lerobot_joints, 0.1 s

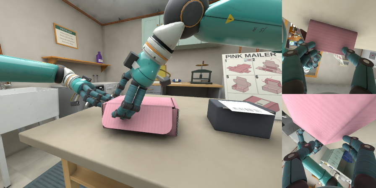R joints 90 53 -62 122 -118 60 74, 477 33 91, 37 56 -74, -84 -14 -53, 72, tips 0 -45 145, 12 43 147, -12 44 146. L joints 85 47 -60 54 -36 84 9, 566 84 70, -29 -87 -41, 95 -23 -19, 67, tips 0 43 145, 12 -43 146, -12 -39 146. Torso joints 429. Base. Head -4 10. Camera 193 -7 161, 98 -7 -18, -7 -100 0
{"right_j1.pos": 89.9, "right_j2.pos": 52.9, "right_j3.pos": -61.8, "right_j4.pos": 122.0, "right_j5.pos": -117.6, "right_j6.pos": 60.3, "right_j7.pos": 74.4, "right_grip.pos": 57, "right_thumb_x.pos": 0.0, "right_thumb_y.pos": -45.2, "right_thumb_z.pos": 145.3, "right_index_x.pos": 11.5, "right_index_y.pos": 43.3, "right_index_z.pos": 146.9, "right_middle_x.pos": -11.5, "right_middle_y.pos": 44.1, "right_middle_z.pos": 146.3, "left_j1.pos": 85.0, "left_j2.pos": 47.4, "left_j3.pos": -59.7, "left_j4.pos": 53.5, "left_j5.pos": -35.7, "left_j6.pos": 84.0, "left_j7.pos": 8.8, "left_grip.pos": 53, "left_thumb_x.pos": 0.0, "left_thumb_y.pos": 42.9, "left_thumb_z.pos": 145.3, "left_index_x.pos": 11.5, "left_index_y.pos": -43.0, "left_index_z.pos": 146.5, "left_middle_x.pos": -11.5, "left_middle_y.pos": -38.8, "left_middle_z.pos": 145.8, "t1.pos": 429.4, "forward.pos": 0.0, "left.pos": 0.0, "turn_left.pos": 0.0, "pan.pos": -4.2, "tilt.pos": 10.3}

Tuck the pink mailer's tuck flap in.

{"right_j1.pos": 89.9, "right_j2.pos": 52.9, "right_j3.pos": -61.9, "right_j4.pos": 120.6, "right_j5.pos": -117.4, "right_j6.pos": 59.6, "right_j7.pos": 72.7, "right_grip.pos": 56, "right_thumb_x.pos": 0.0, "right_thumb_y.pos": -44.8, "right_thumb_z.pos": 145.3, "right_index_x.pos": 11.5, "right_index_y.pos": 41.5, "right_index_z.pos": 147.3, "right_middle_x.pos": -11.5, "right_middle_y.pos": 44.6, "right_middle_z.pos": 146.3, "left_j1.pos": 84.5, "left_j2.pos": 47.3, "left_j3.pos": -60.1, "left_j4.pos": 53.8, "left_j5.pos": -37.0, "left_j6.pos": 82.9, "left_j7.pos": 7.6, "left_grip.pos": 51, "left_thumb_x.pos": 0.0, "left_thumb_y.pos": 43.3, "left_thumb_z.pos": 145.3, "left_index_x.pos": 11.5, "left_index_y.pos": -45.0, "left_index_z.pos": 146.7, "left_middle_x.pos": -11.5, "left_middle_y.pos": -30.3, "left_middle_z.pos": 146.3, "t1.pos": 428.5, "forward.pos": 0.0, "left.pos": 0.1, "turn_left.pos": 0.0, "pan.pos": -4.2, "tilt.pos": 10.3}
